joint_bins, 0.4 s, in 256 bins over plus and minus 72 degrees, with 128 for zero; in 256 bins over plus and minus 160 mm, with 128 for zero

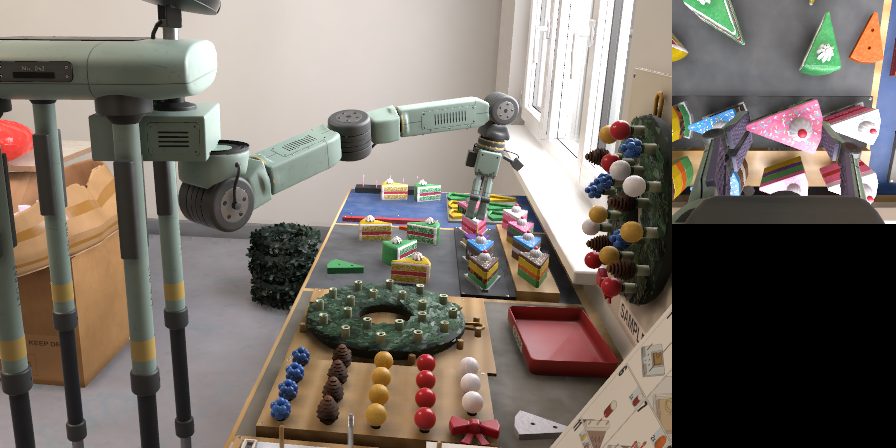R joints -46 105 98 40 77 106 16, 804 303 112, -17 3 -99, 17 99 0, 83. Torso joints 543. Base. Camera 412 -1306 553, 3 96 -29, 100 -3 1

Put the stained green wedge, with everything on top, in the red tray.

128 129 128 127 128 130 129 163 128 128 128 128
